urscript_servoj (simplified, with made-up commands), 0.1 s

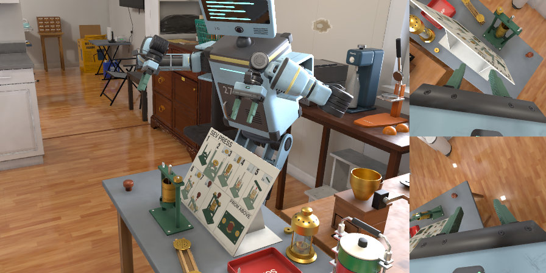R joints 105 53 -58 123 -109 102 93, 497 -249 344, 50 -1 -87, -44 -86 -25, 70. L joints 102 63 -56 125 -108 101 63, 485 315 336, 48 7 -88, 15 -99 0, 54. Torso joints 437. Base. Camera 1539 1134 765, -68 -64 -35, -69 72 2
right: servoj([1.8368, 0.9231, -1.0192, 2.1551, -1.9010, 1.7796, 1.6150])
right: rq_move(93)
left: servoj([1.7826, 1.0957, -0.9725, 2.1759, -1.8766, 1.7641, 1.0979])
left: rq_move(131)
set_torso([0.437])
set_base([0.000, 0.000, 0.0000])

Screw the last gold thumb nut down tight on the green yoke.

left: servoj([1.6897, 1.1979, -0.9661, 2.2004, -1.8750, 1.6838, 1.1566])
